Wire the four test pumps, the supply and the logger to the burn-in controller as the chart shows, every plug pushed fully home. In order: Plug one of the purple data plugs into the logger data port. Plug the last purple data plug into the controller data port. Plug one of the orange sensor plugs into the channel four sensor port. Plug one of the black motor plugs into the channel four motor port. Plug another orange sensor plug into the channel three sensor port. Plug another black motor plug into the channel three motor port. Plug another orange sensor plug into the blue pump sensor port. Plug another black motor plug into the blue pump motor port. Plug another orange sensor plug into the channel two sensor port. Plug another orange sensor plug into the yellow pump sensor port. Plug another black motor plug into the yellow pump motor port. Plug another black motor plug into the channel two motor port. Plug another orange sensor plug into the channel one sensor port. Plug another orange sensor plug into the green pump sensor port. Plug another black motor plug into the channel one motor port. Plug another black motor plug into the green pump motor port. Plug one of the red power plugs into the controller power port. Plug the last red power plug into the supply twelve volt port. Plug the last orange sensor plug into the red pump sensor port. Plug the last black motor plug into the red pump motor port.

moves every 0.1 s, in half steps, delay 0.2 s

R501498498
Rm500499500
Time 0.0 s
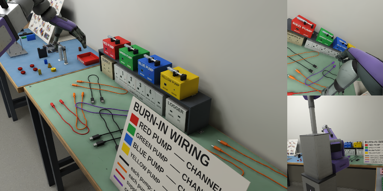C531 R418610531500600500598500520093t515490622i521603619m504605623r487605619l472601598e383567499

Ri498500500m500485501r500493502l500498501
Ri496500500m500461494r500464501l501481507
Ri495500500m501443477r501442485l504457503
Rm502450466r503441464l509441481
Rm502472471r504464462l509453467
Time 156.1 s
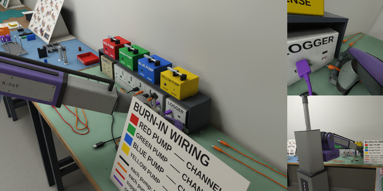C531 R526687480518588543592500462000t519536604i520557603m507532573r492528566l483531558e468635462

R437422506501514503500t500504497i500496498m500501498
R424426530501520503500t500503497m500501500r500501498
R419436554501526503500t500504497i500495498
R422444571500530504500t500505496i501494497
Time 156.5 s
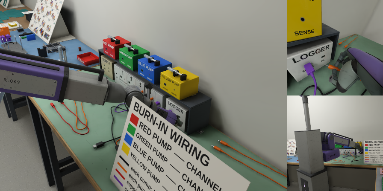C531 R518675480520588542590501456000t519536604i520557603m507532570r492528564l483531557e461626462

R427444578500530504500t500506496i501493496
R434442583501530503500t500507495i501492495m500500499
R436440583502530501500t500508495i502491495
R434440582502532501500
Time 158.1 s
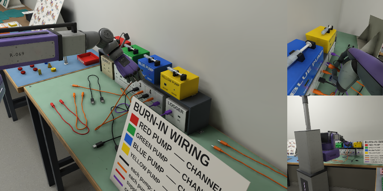C531 R489646522536589529554505416000t519537604i519557604m507533570r492529564l483531557e434599513

hold
R503498499497500505500t500503497m500500501l501500502
R506498501492498512500i501496498m500500499l501500501
R511498505488498521500r500500498
R513498506483498525500l501500500
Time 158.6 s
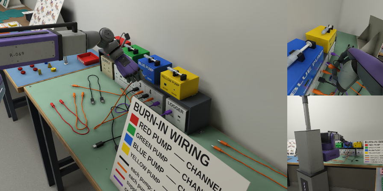C531 R489646522534590528554505416000t519537604i519557604m507533572r492529565l483531558e434599513

R513498506483496525500m500500499
R513498506485496522500
R511498505490498517500
R511498505492498512500
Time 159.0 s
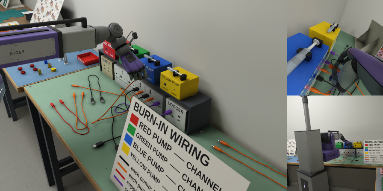C531 R491646523519596519555505417000t519537604i520557604m507533570r492529564l483531557e443596518

R509498504
R507498503499500502500
Rt500504496i500495497
Rt500505496i500494497
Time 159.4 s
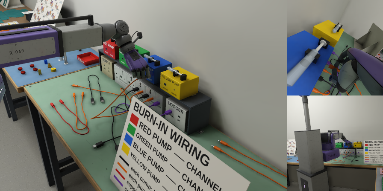C531 R493646524512598514556505417000t519537604i520557604m507533570r492529564l483531557e449594522

R501498498t500506495i501493496
Rt500503497i501496498
hold
hold
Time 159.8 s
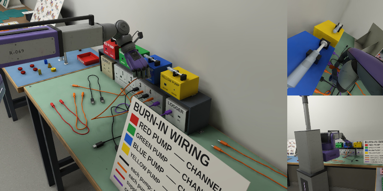C531 R493646525512598514555505417000t519537604i519557604m507533570r492529564l483531557e449594522

hold
hold
R479506492502500496500
R456516486503500493500
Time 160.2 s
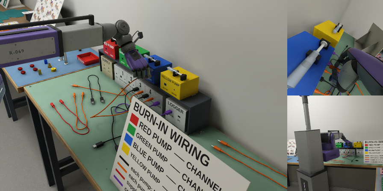C531 R493646525512598514555505417000t519537604i519557604m507533570r492529564l483531557e449594522

R430536489506500487500
R418554501509502482500
R410568512510502478500m500500501
R410572517510502478500
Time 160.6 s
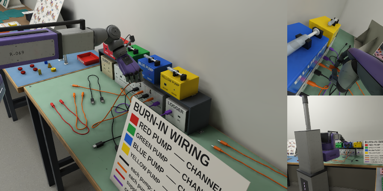C531 R484651523518597517556504417000t519537604i519557604m507533570r492529564l483531557e440598519

R411572515509500482500t500504496i501494497
R410572512508500484500t500505496m500500499
R408570511506500487500t500506496i501493496
R407568509504502491500t500507495i501492495
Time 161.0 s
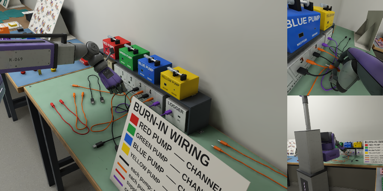C531 R467666527532592523555501417000t519537604i519557604m507533571r492529564l483531557e419612518

R412566509503502493500
R422562505
R452556504503500499500
R478546500t500505497i501494497
